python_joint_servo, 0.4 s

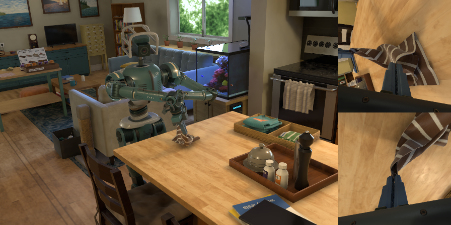R joints 102 24 -108 68 114 -67 6, 596 -100 130, 11 29 -95, -55 82 18, 2. L joints 57 37 -75 134 26 -73 133, 412 12 93, 62 -46 -64, -37 55 -75, 2. Torso joints 458. Base. Camera 1923 -1151 843, -77 55 -33, 60 80 -5
right.servo_j([1.787, 0.427, -1.880, 1.186, 1.997, -1.173, 0.100])
right.gripper.move(0.002)
left.servo_j([0.986, 0.647, -1.305, 2.340, 0.455, -1.279, 2.316])
left.gripper.move(0.002)
torso.move(0.458)
base.move(0.000, 0.000, 0.000)

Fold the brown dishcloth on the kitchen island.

right.servo_j([1.838, 0.429, -1.904, 1.158, 2.098, -1.238, 0.310])
right.gripper.move(0.005)
left.servo_j([1.122, 0.786, -1.309, 2.366, 0.658, -1.097, 2.040])
left.gripper.move(0.000)
